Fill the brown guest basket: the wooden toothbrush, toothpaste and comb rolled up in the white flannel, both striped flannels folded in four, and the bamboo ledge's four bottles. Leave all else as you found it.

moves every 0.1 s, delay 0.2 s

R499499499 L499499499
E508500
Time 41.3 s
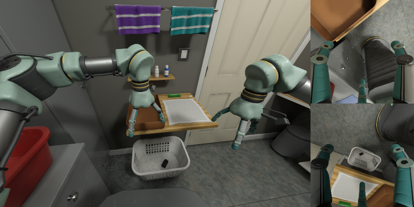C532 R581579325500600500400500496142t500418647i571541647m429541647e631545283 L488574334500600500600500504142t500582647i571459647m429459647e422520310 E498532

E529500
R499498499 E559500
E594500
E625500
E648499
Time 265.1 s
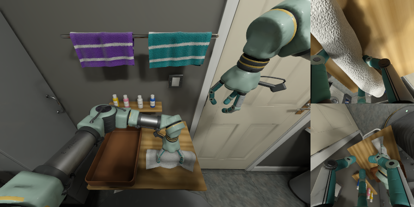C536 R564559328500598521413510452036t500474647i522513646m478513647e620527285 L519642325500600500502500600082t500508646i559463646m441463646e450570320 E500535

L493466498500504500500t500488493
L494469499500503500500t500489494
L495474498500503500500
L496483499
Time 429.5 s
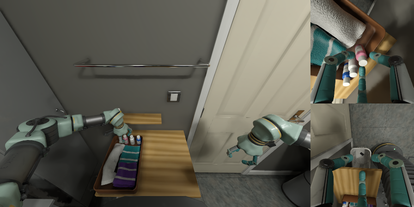C535 R605631320500600509449508414051t500466647i529517646m471517647e642561255 L444654366500598519414490550042t500529646i525486647m475486647e397573306 E500535

L494448478505500499500
L492444480506500500500
L490440487505500500500
L488438495504500500500
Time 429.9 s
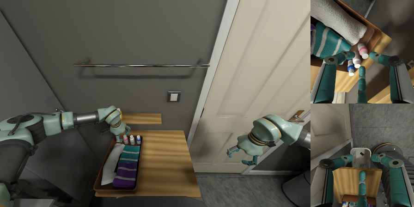C535 R605631320500600509449508414051t500466647i529517646m471517647e642561255 L443643361500597523414489549042t500529646i525486647m475486647e391566303 E500535

L486437504504500500500
L486439510503500500500
L488448516503500500500
L491458522502500500500
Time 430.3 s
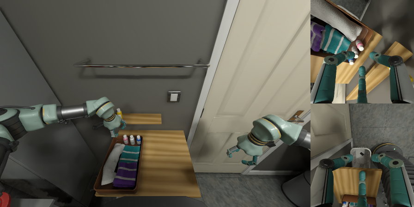C535 R605631320500600509449508414051t500466647i529517646m471517647e642561255 L440625359500596528414486549042t500529646i525486647m475486647e385556299 E500535

L494470531
L497478537
L499486538
L500492534
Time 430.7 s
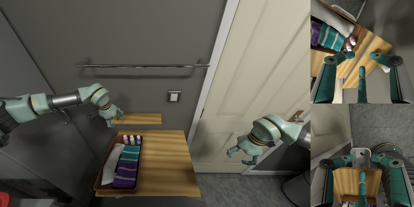C535 R605631320500600509449508414051t500466647i529517646m471517647e642561255 L437611365500595530414485548042t500529646i525486647m475486647e385549299 E500535

L500496523501500500500
hold
hold
hold
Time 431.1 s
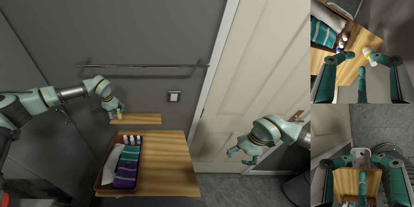C535 R605632320500600509449508414051t500466647i529517646m471517647e642561255 L437608376500595530414485548042t500529646i525486647m475486647e391547303 E500535

hold
hold
hold
hold
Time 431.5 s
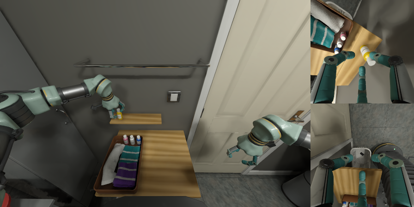C535 R605631320500600509449508414051t500466647i529517646m471517647e642561255 L436608377500595531414484548042t500529646i525486647m475486647e392548304 E500535

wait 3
L499499503
L499500508
L499501513
L499502514
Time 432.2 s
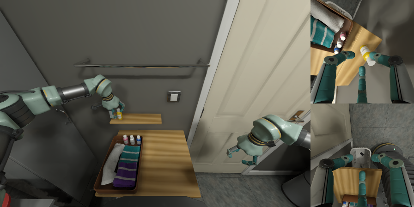C535 R605631320500600509449508414051t500466647i529517646m471517647e642561255 L436608377500595531414484548042t500529646i525486647m475486647e392548304 E500535

L500502515
L500502514
L500501514
L499501513
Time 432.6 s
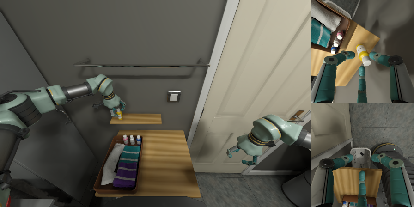C535 R605631320500600509449508414051t500466647i529517646m471517647e642561255 L436609382500595531414485548042t500529646i525486647m475486647e395548306 E500535

L499501510
hold
L499500501
hold
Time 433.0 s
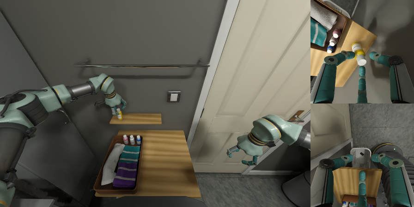C535 R605631320500600509449508414051t500466647i529517646m471517647e642561255 L437609386500595531414485548042t500529646i525486647m475486647e398549308 E500535

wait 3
Lt500496500i496502500m504503500
hold
Lt500496500i496502500m504503500
Lt500496500i495503500m505502500
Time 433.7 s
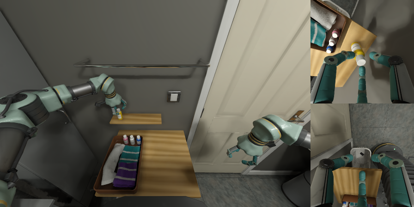C535 R605631320500600509449508414051t500466647i529517646m471517647e642561255 L437610387500595531414484548040t500528646i525486647m476486647e398549308 E500535

Lt500496500m505502500
Lt500496500i495503500m505502500
Lt500496500i495503500m505503500
Lt500496500i495503500m504503500
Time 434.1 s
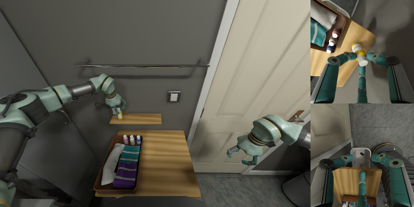C535 R605631320500600509449508414051t500466647i529517646m471517647e642561255 L437610387500595531414484548028t500522646i519489647m481489647e398549308 E500535

Lt500498501i495503500m502502500
Lt500499500i498501499m502502499
Lt500496498i495503497m507504497
Lt500493496i492504495m510506495
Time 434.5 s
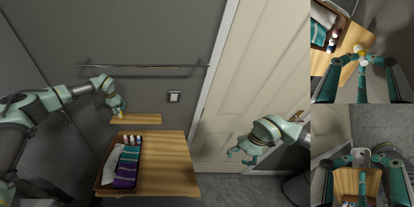C535 R605631320500600509449508414051t500466647i529517646m471517647e642561255 L437610387500595531414484548021t500520647i515491647m484491648e398549308 E500535

Li493504496
Li495503497m508506495
Li495503498
hold
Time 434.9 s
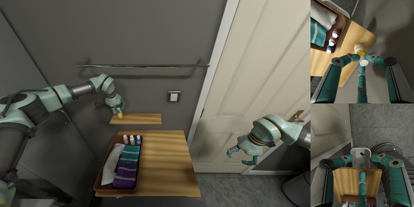C535 R605631320500600509449508414051t500466647i529517646m471517647e642561255 L437610387500595531414484548018t500519646i513493645m486491647e398549308 E500535

Lt500493497m507507496
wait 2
L499497499
L499495497
L499493491
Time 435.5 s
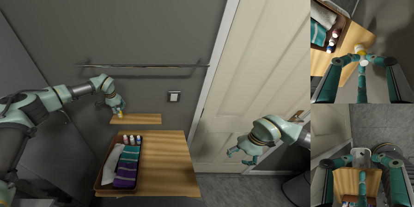C535 R605631320500600509449508414051t500466647i529517646m471517647e642561255 L437610387500595531414484548017t500519646i513493645m486491646e398549308 E500535

L499492482m507508495
L498493469e482493488
L498495458e476492483
L497498451t500492497m507509495
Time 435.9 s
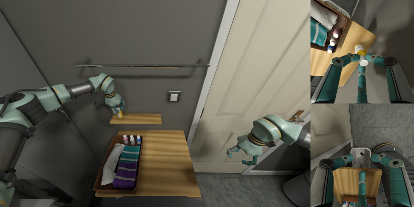C535 R605632320500600509449508414051t500466647i529517646m471517647e642561255 L437608385500595531414485548017t500519646i513493646m486491646e397549307 E500535

L497503449
L496507453i494503498m508509495
L495513460499500500500t500491496i494503497m509509494
L493522469497500500500
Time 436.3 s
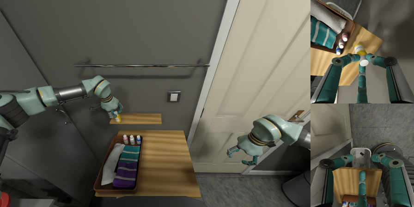C535 R605631320500600509449508414051t500466647i529517646m471517647e642561255 L436607374500595531414484548017t500519646i513493646m486492646e389546301 E500535

L490530477496500500500m509510494
L488537484495500500500
L488541490495500500500
L488543495495500500500
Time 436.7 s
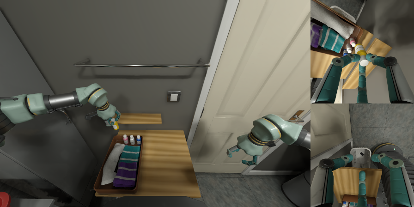C535 R605631320500600509449508414051t500466647i529517646m471517647e642561255 L435613362500595530414485548017t500519646i512493646m486492646e383549297 E500535

L490543499495500500500
L492543502496500500500
L494542505496500500500i496503498
L496540511497500500500
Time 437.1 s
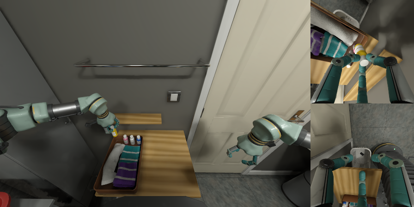C535 R605631320500600509449508414051t500466647i529517646m471517647e642561255 L431626360500597524414488549017t500519646i512493646m486492646e382556296 E500535

L498537517497500500500
L499534518
L500532516
L499527510
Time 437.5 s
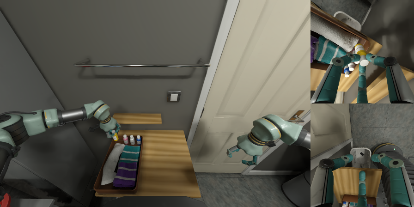C535 R605631320500600509449508414051t500466647i529517646m471517647e642561255 L430638362500598521414489549017t500519646i512493646m486492646e385563299 E500535

L500521505500500500500
L499513501
hold
L499502499
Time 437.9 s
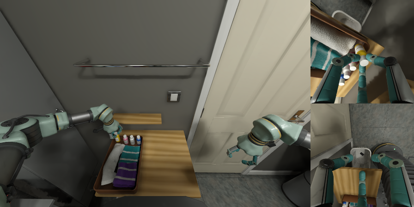C535 R605631320500600509449508414051t500466647i529517646m471517647e642561255 L430648366500598519414490550017t500519646i513493646m486492646e389569301 E500535

hold
Lt499490496i497503499m509510494
hold
hold
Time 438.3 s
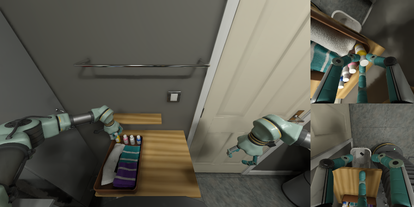C535 R605631320500600509449508414051t500466647i529517646m471517647e642561255 L430651367500598519414490550017t500519646i513493646m486492646e390570302 E500535

L500503499
L500507500
L500510500
L500509500
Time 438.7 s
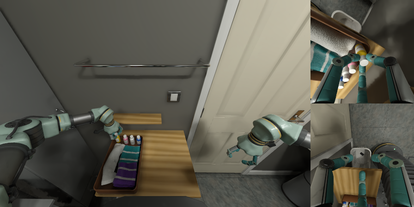C535 R605631320500600509449508414051t500466647i529517646m471517647e642561255 L430651367500598519414490550017t500519646i513493646m486492646e390570302 E500535

L500508500
L499506499
L499505499e504503502
L499503499e504500503
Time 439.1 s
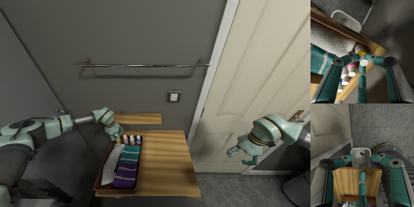C535 R605631320500600509449508414051t500466647i529517646m471517647e642561255 L430654367500598519414490550017t500519646i513493646m486492646e391572302 E500535

hold
hold
hold
hold
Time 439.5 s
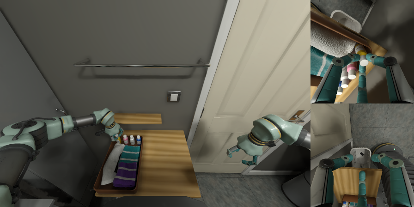C535 R605631320500600509449508414051t500466647i529517646m471517647e642561255 L430656368500598519414490550017t500519646i513493646m486492646e391572302 E500535

L499499498
Lt500493497i498502499m507508496
Lt500497499i499501500m502503499
Lt500501500i501500500m499500500
Lt500502500i502499500m498499500
Lt500503500i503498500m497499500
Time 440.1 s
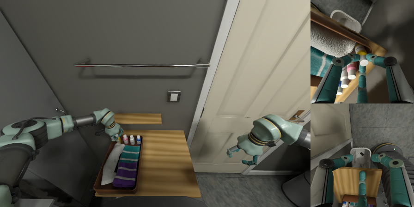C535 R605631320500600509449508414051t500466647i529517646m471517647e642561255 L430656368500598519414490550017t500519646i513493646m486492646e391572302 E500535

Lt500504500i504498500m497498500
Lt500509500i510494500m491495500
Lt500506500i509494500
Lm494496500
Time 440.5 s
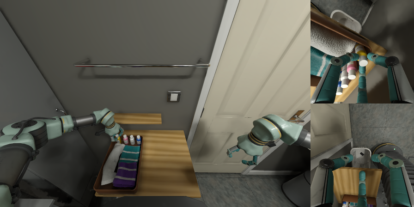C535 R605631320500600509449508414051t500466647i529517646m471517647e642561255 L430656368500598519414490550026t500524647i516491646m482490647e391572302 E500535

hold
hold
hold
hold
hold
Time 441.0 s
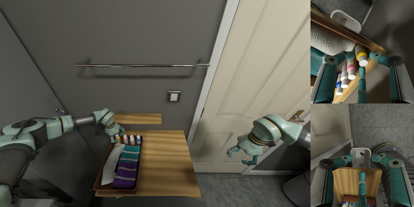C535 R605631320500600509449508414051t500466647i529517646m471517647e642561255 L430656368500598519414490550041t500529647i525486647m475486647e391572303 E500535

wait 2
L500496498t500504500i504498500m496498500
L500493496
L499486493m497498500
L498480489
L496472484
L494466479
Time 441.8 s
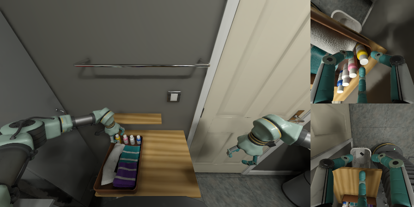C535 R605631320500600509449508414051t500466647i529517646m471517647e642561255 L430654367500598519414490550049t500532647i528484647m472484647e391571302 E500535

L489461474499500500500
L484459469
L479462466498502500500
L476466464497504500500
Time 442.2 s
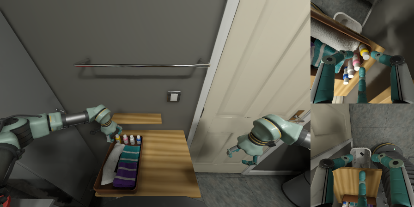C535 R605631320500600509449508414051t500466647i529517646m471517647e642561255 L428644361500598519414490550050t500533647i528484647m471483647e385566299 E500535

L474471464496506500500
L473474464496507501500
L470477463496508501500
L469480462496508501500
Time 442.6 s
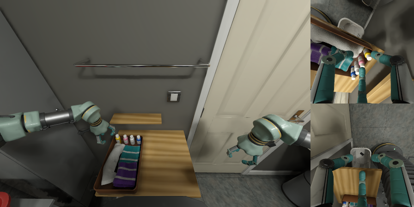C535 R605631320500600509449508414051t500466647i529517646m471517647e642561255 L421634350500599516416491553050t500533647i529484647m471483647e376559290 E500535

L468483462496508501500
L469487464497507501500
L473491469497506501500
L478494476498505501500
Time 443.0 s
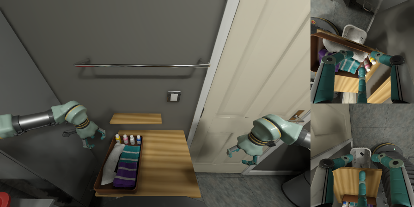C535 R605631320500600509449508414051t500466647i529517646m471517647e642561255 L412628339500599513421492560050t500533647i529484647m471483647e368555280 E500535

L486497485
L492498492
hold
hold
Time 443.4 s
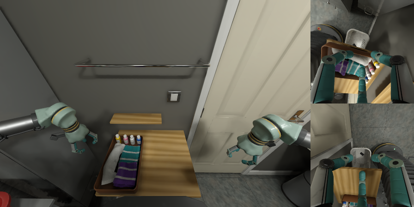C535 R609632318500600509448508415051t500466647i529517646m471517647e645562254 L409627333500599511425493565050t500533647i529484647m471483647e366555273 E500535

hold
hold
hold
hold
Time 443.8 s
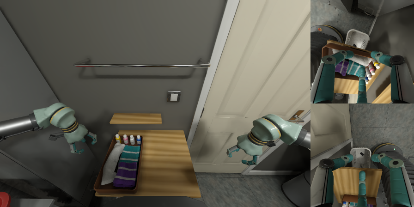C535 R605631320500600509449508414051t500466647i529517646m471517647e642561255 L405626332500599510424493565050t500533647i529484647m471483647e363554270 E500535

hold
hold
hold
hold
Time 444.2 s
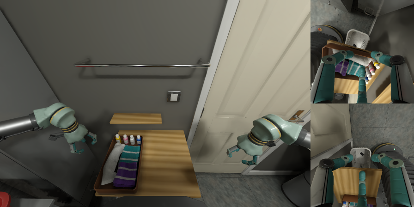C535 R605631320500600509449508414051t500466647i529517646m471517647e642561256 L405626332500599511424493564050t500533647i529484647m471483647e363554270 E500535

done
